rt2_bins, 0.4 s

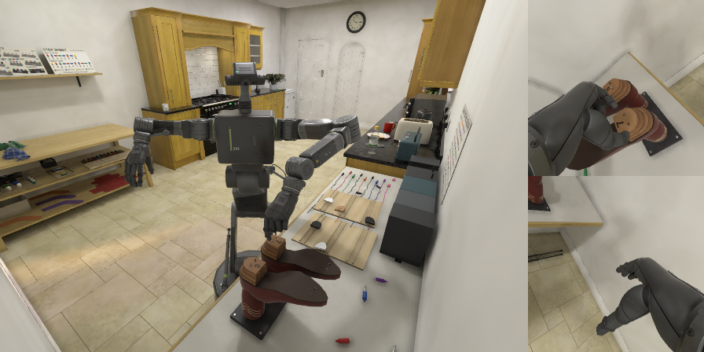R 300 -399 325, 0 0 -100, 100 1 0, 96, tips 15 -12 123, 21 106 124, 4 106 125, -13 107 122, -28 104 102. L 567 149 270, 3 0 -100, -81 59 -3, 32, tips 16 -14 124, 15 -78 126, 6 -45 63, -10 -43 56, -22 -42 51. Base. Camera 1195 141 778, -90 -4 -44, -4 100 0

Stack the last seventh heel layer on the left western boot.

0 128 128 128 128 128 128 0 128 128 128 128 128 128 128 128 128 128 128 128 128 128 128 71 185 133 128 128 130 144 128 132 128 128 122 128 128 130 135 128 129 132 128 130 133 128 128 128
